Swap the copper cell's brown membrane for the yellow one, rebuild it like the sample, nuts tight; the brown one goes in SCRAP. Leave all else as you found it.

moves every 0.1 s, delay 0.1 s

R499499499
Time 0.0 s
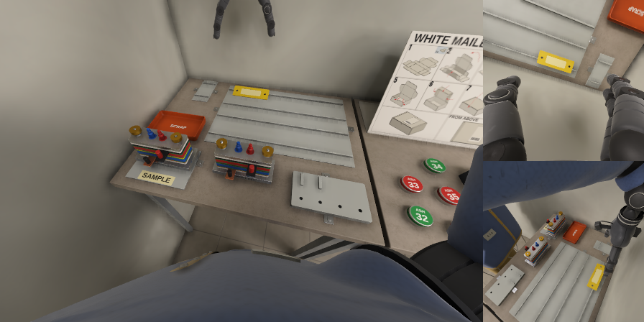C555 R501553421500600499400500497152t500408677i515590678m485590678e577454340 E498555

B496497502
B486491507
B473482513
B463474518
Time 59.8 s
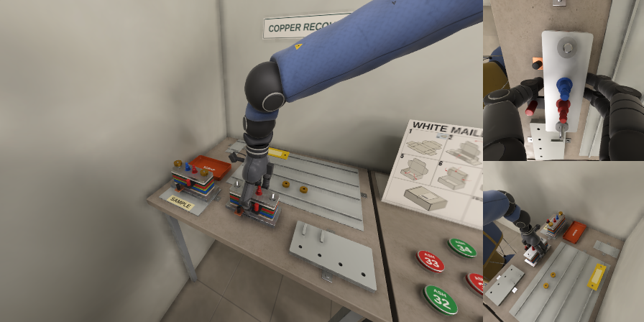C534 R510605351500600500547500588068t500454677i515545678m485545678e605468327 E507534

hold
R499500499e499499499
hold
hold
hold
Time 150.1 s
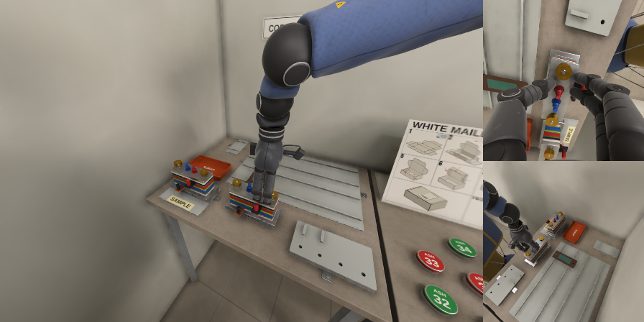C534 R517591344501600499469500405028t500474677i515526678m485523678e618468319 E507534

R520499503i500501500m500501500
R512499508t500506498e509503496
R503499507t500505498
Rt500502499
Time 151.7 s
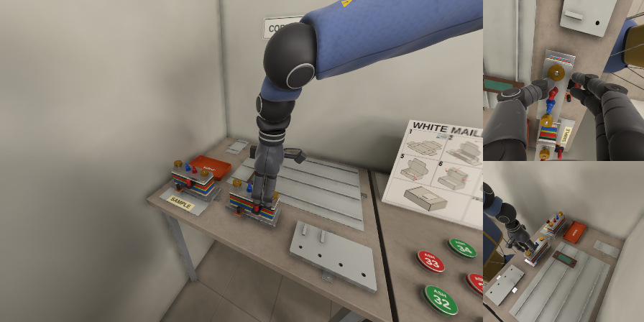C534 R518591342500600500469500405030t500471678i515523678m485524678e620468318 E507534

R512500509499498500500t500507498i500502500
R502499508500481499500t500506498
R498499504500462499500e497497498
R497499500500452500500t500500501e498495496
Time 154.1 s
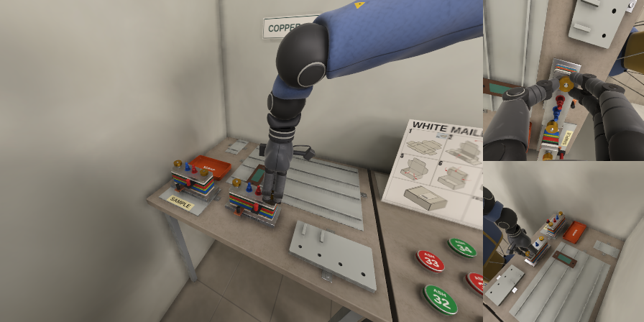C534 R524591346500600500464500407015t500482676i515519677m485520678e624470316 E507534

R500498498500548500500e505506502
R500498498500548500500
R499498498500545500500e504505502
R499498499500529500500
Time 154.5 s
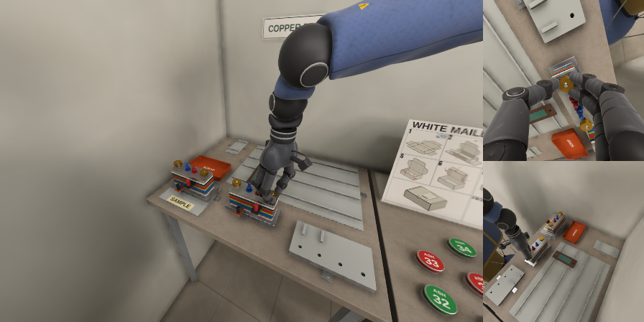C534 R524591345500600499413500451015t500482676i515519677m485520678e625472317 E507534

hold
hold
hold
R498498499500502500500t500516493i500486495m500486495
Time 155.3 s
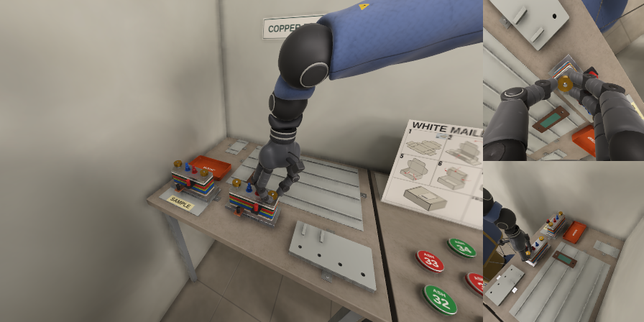C534 R524591345500600499405500470019t500479676i515520678m485521678e626473318 E507534

R498499500501462500500t500496500i500505500m500505500e499497497
R498499500500453499500t500495500i500505500
R498498500500452499500i500502500e498496497
R499499500500452500500
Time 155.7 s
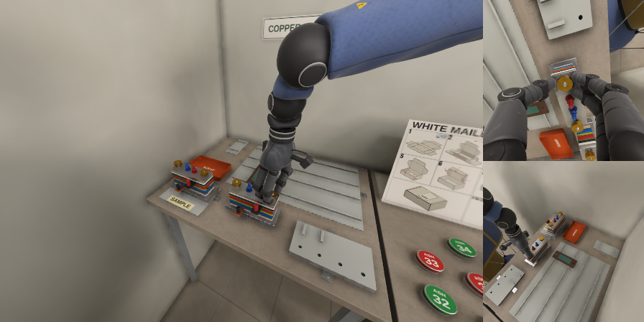C534 R524591345500600499434500425029t500474676i515526678m485525678e625471317 E507534

R499499499500451500500e500496497
R498499499501451500500
R497499499501451500500e497495497
R498499499500452500500
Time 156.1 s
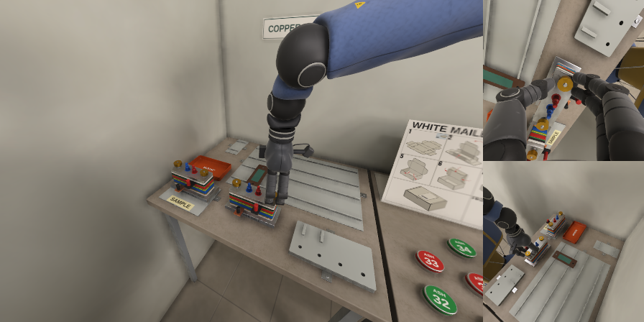C534 R523591345500600500500500400030t500473676i515526678m485526678e623469316 E507534

R498499499500455499500
R499499499500471500500e499498498
R499499499
hold
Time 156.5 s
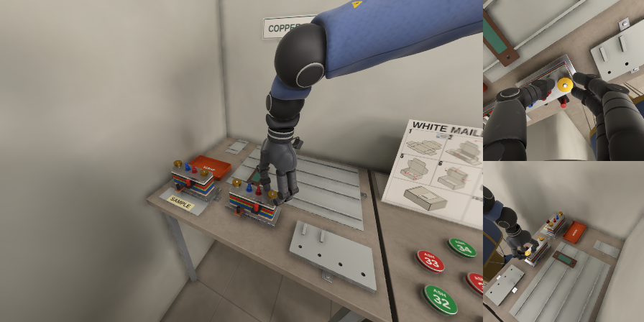C534 R523591345501600499550499413030t500473676i515526678m485526678e622467315 E507534

hold
R498499500501500500500t500504500i500496500m500496500
Rm500495500
Rt500504500i500496500m500495500
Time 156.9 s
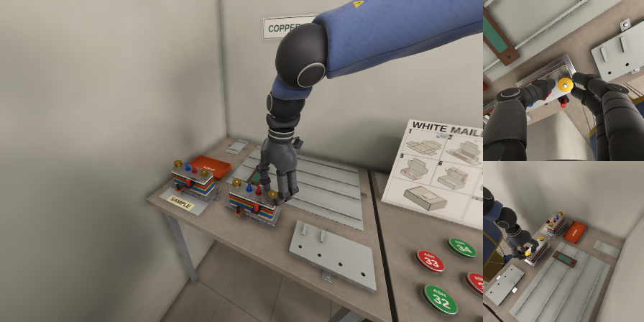C534 R523591345500600500550500413027t500475676i515524678m485524678e622467315 E507534

Rt500504500i500495500m500495500
R499498500t500504500m500500499
R499498500500502500500t500504500i500500501
R499499500500511500500t500505498i500496498m500494498
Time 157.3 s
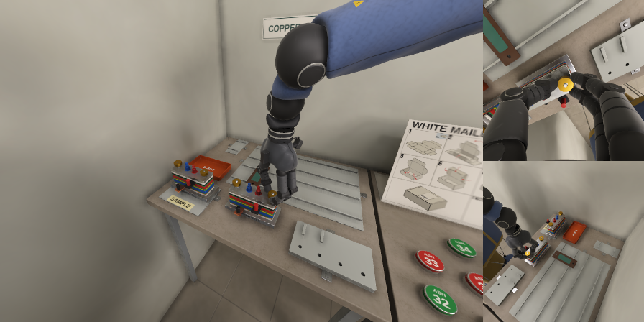C534 R523591345500600500549500413020t500479677i515521678m485522678e622467315 E507534

R499499500500521500500t500516493i500485494m500483495
R500499499500525500500t500522490i500480492m500478493
R500499499500526499500t500522489i500480492m500479492e502502501
R499498500500527499500t500525487i500479491m500478491
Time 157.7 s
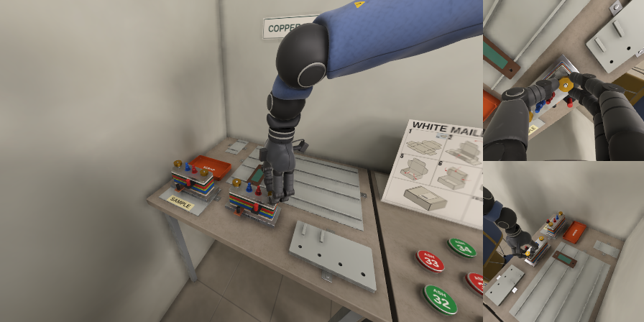C534 R523591345500600500522500403015t500481676i515519677m485519678e623468316 E507534

R499498500500527500500t500522490i500482493m500481493
R500498499501526500500e505504501
R500498499501525500500t500525488i500479491m500478491
R499498499500519500500t500528486i500477490m500475490
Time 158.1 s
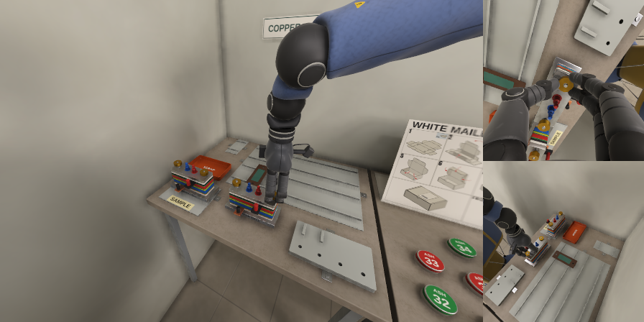C534 R524591345501600500484500401015t500481675i515519677m485520678e623469316 E507534

R499498500500513500500t500529484i500476489m500474489e502501500
R499498500500510500500
R499498499500509500500i500475489
R499498499500509500500
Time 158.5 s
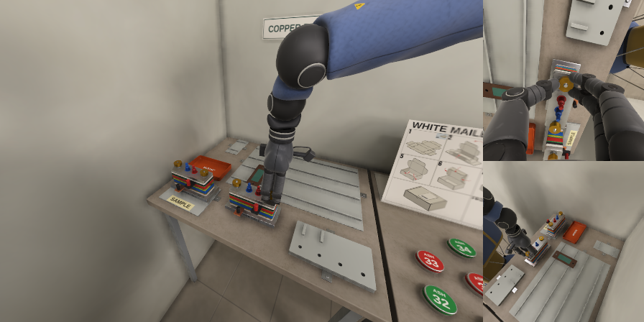C534 R524591346500600500465500406014t500482675i515519677m485519678e624470317 E507534

R499498499501510499500
R499498499501516499500
R499498499500522500500e502502500
R500498499500526500500
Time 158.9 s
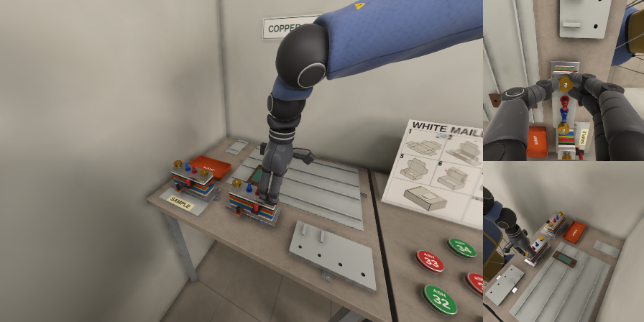C534 R524591345501600500447500415014t500482675i515519677m485519678e624470317 E507534

R500498499500527500500
R499498499500527500500
R499498499500526500500e502502500
R499498499500526499500
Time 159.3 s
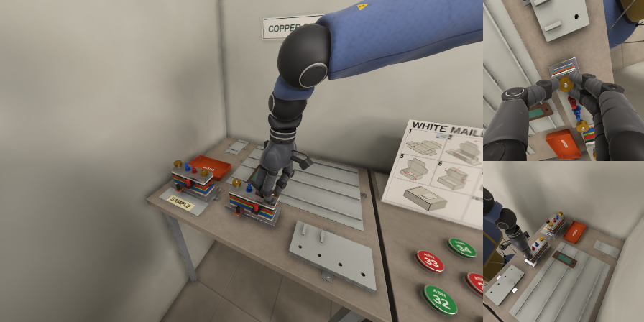C534 R524591345500600499419500441014t500482675i515519677m485519678e625472318 E507534

R499498499500525499500
R499498499500516500500
hold
hold
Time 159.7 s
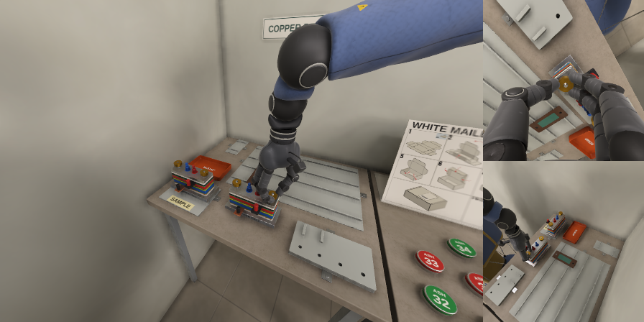C534 R524591345500600499406500466014t500482675i515519677m485519678e625473318 E507534

R498498499501502499500t500522489i500481492m500480492
R498498499501504499500t500508497i500493498m500493498
R498498499500503500500t500499500i500501500m500501500
R498498499500498500500t500498500i500502500m500502500
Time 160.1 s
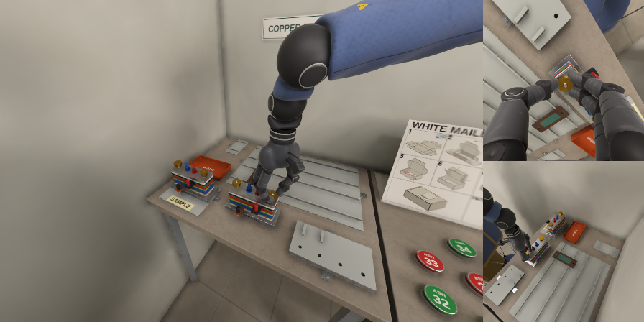C534 R524591345501600500405501469016t500480675i515519678m485519678e625472318 E507534

R498498500500481500500t500498500i500504500m500503500e500498498
R498499500500463500500t500498500i500504500m500504500
R498499500500453500500e499496496
R498499500500451499500t500499499
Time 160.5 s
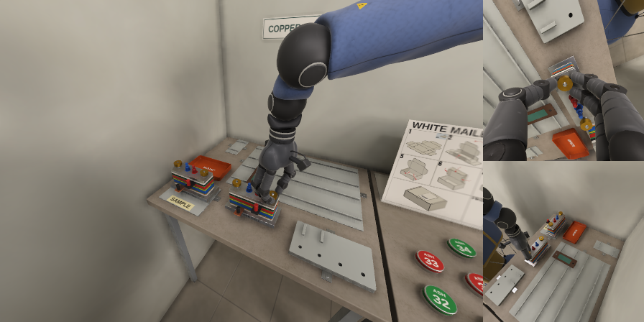C534 R524591345500600500422500438024t500477676i515523678m485523678e625472318 E507534

R498499499501451499500
R498499499501452500500i500501500e500498497
R499499499500452500500t500498501m500501500
R498498499500451500500t500498501i500501500e499496497
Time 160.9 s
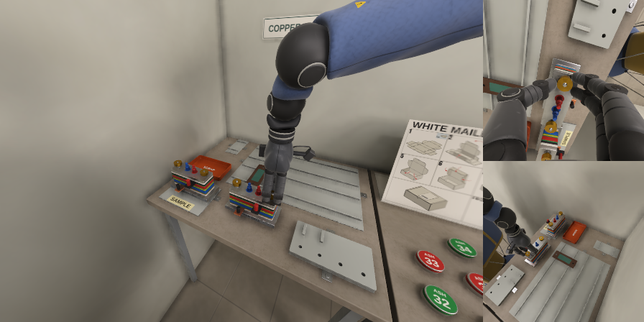C534 R524591345501600500482500402025t500476675i515524678m485525678e623469316 E507534

R498499499500451500500t500498501i500501500
R498499499500455500500t500498501e499497497
R499499499500472500500
R499499499501490500500
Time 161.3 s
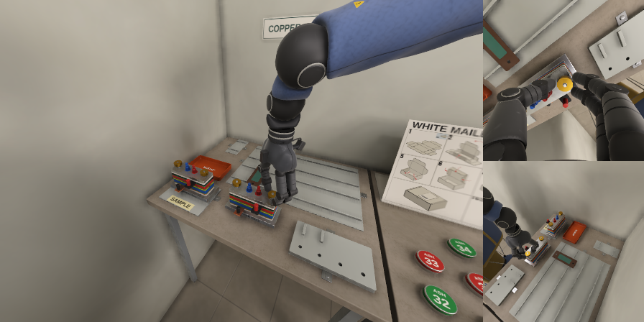C534 R523591345500600500546500411029t500474676i515525678m485525678e622467315 E507534

hold
R498499499500500500500
hold
Rt500504500i500496500m500496500
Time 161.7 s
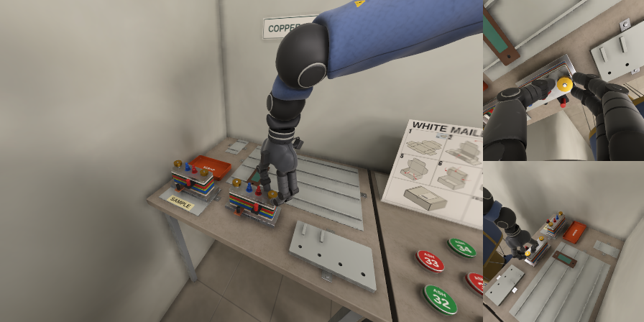C534 R523591345500600500550500413029t500473677i515525678m485525678e622467315 E507534

R499498500t500505500i500495500m500495500
R499498501t500505500
Rt500505500i500495500m500495500
Rt500505500i500500499m500500499
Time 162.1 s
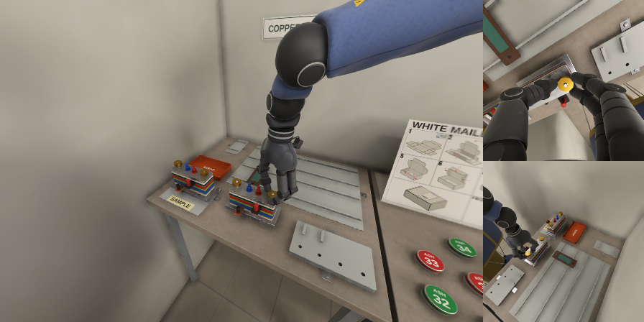C534 R523590345500600500550500413021t500479677i515522678m485523679e622467315 E507534

Rt500501500i500499500m500499500
R499500500500502500500t500512495i500490496m500489496
R499500499500511500500t500523488i500479492m500478492
R499499499500520500500t500532482i500472488m500471487
R500499499500525500500t500531483i500474489m500474489
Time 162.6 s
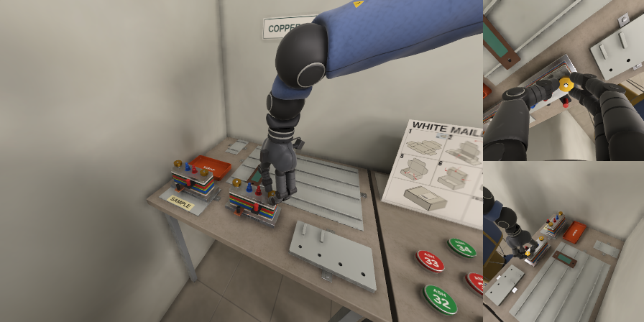C534 R523591346500600500540500408015t500482676i515520677m485520678e622468315 E507534

R500498499500526500500t500527486i500477491m500477491e502503501
R500498499500527500500t500530484i500475489m500475489
R499498499500527500500
R500498499500527500500e503503500
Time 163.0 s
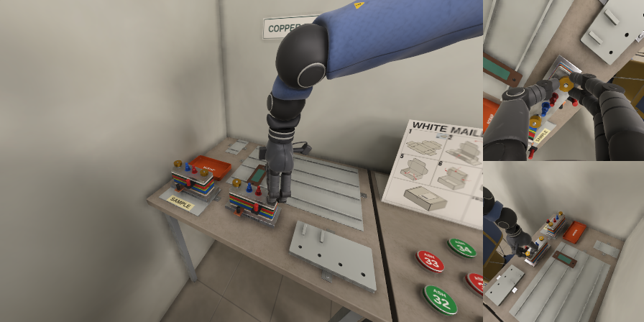C534 R523591346500600500503500400014t500482675i515519677m485520677e623469316 E507534

R499498499500526500500
R499498499500526500500
R500498499500526500500
R499498499500527500500e504503500
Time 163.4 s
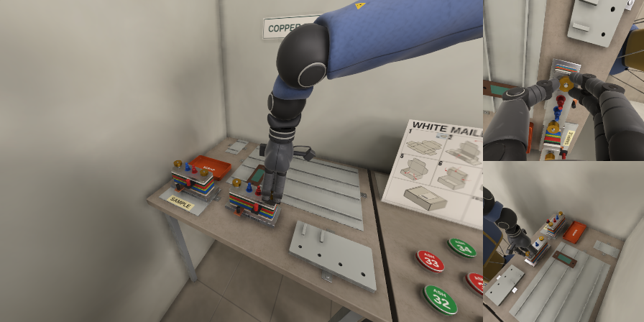C534 R524591346500600499465500406014t500482675i515519677m485520677e624470317 E507534

R499498499500527500500
R499498499500527500500
R498498499500528500500i500478491m500473489
R497498500500528500500i500480491m500471488e503503501
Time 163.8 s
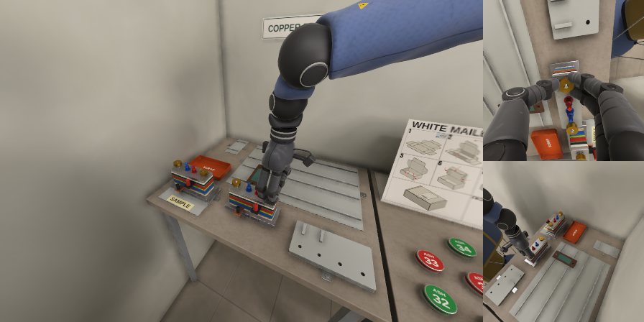C534 R524591345500600499433500425014t500482675i515515677m485523678e625471317 E507534

R496498501500528500500
R496498502501528500500i500486493m500468487
R497498502501526500500i500484492m500471489e503503501
R496497503500517500500
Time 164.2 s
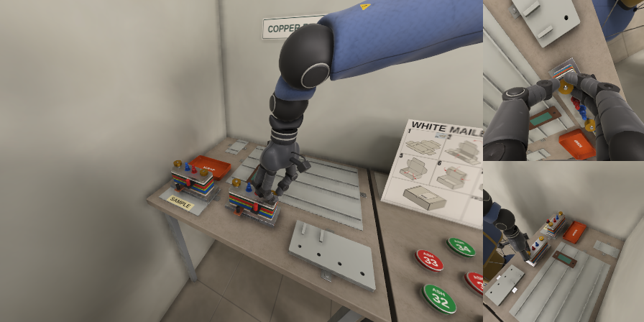C534 R525591344500600500410500456012t500482675i515509675m485524678e625472318 E507534

hold
R496498503i500493496m500469488
Ri500492496m500470488
Rt500523489i500494497m500477492
R496497503t500508497i500498499m500492498
Rt500499500i500501500m500501500
R496496503t500498500i500503500m500502500
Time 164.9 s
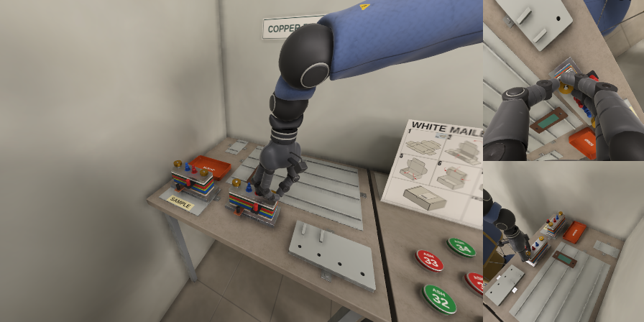C534 R525591344500600499406500465010t500482676i515503672m485525679e626473318 E507534

R496495503t500497500i500505501m500503500
R497491503t500497500i500506501m500504500
R497487502t500495500i500519505
R496482502i500525506m500499499
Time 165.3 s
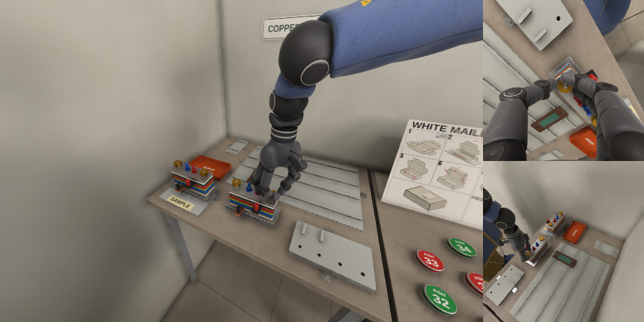C534 R525589344501600499406500466016t500477676i515504672m485529679e625472317 E507534

R497480501i500524506m500497499
R499483499i500510502e504493490
R500486499i500501501m500498500e503494491
Rt500499501
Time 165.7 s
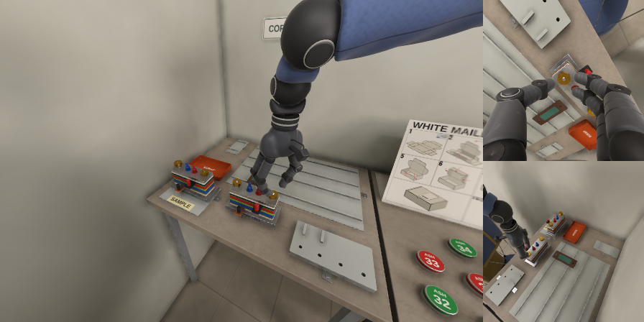C534 R524582345500600500406500466031t500474676i515528678m485527678e626469314 E507534

R499497499m500499500
hold
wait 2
Rt500491503i500509503m500509503
Rt500474506i500528506m500528506
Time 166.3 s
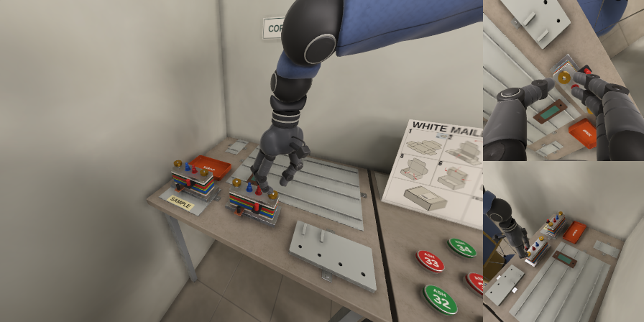C534 R524581345500600499406500466031t500473677i515526678m485526678e626468313 E507534

Rt500448503i500551503m500551503
Rt500449498i500552497m500552497
Rt500461494i500537494m500537494
Ri500520495m500519495
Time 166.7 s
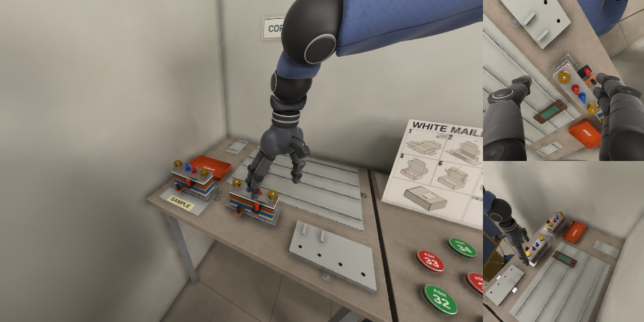C534 R524581345500600499406500466134t500421681i515578682m485578682e626468313 E507534

Rt500492497
hold
R499499501500501500500t500503499i500496499m500497499
R498500510500505500500t500511500i500488500m500489500
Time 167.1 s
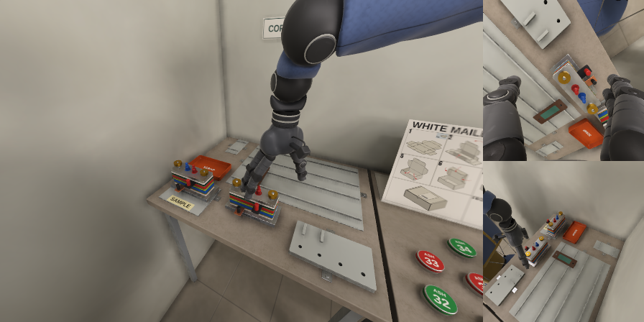C534 R524581345500600499406500466152t500409677i515591678m485590679e626468313 E507534

R496501520500509500500t500512500i500489500m500489500
R494502532500515500500t500511500i500489500m500489500
R493503541501520500500t500508499i500489499m500490499e487506516
R493503548501523500500t500506499i500489499m500490499e483506518
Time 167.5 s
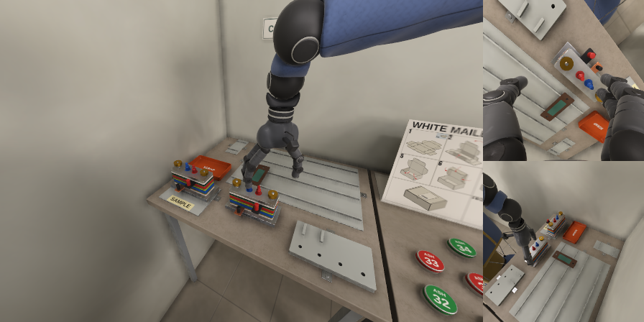C534 R523582356500600499402499482130t500423677i515576678m485576679e624470317 E507534

R492503551501524499500t500505500i500489500m500489500e481509521
R492504553501525499500t500506500i500487500m500488500e480512523
R492504552501525500500t500507500i500487500m500488500e478509521
R492506548502523500500t500508500i500488500m500488500e474498514
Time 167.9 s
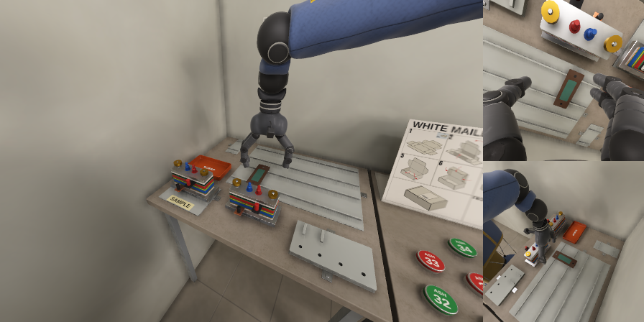C534 R520584377500600499402500518109t500430677i515561678m485562678e615473325 E507534

R493509543502521499500t500509500i500488500m500488500e474499513
R494518532502516499500t500509500i500488495m500488497e483511517
R496528521502510500500t500509500i500488491m500488492e494520519
R499536510501505500500t500509500i500487485m500488487e500522517
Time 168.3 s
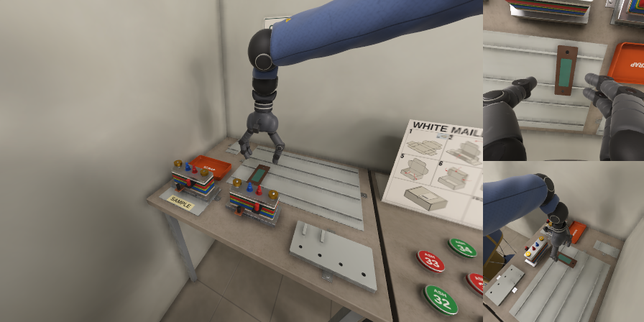C534 R518590394501600499410501544083t500440677i515546675m485547677e605474332 E507534

R499536502t500509500i500495493m500495493e502521515
R498528499501500500500t500511496i500496493m500496493e503517511
R498517499t500512490m500497495
R499507499t500512486
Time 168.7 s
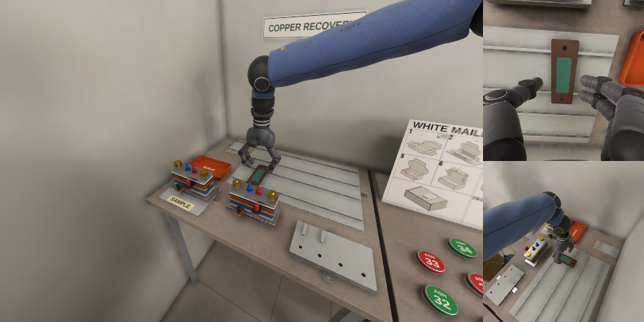C534 R517604395501600500411501546061t500453675i515536664m485537666e604482338 E507534

Rt500510493i500498499m500498499
Rt500510500i500493497m500493497
R499499499t500498502i500501500m500500499
Rt500498495i500502500m500502499
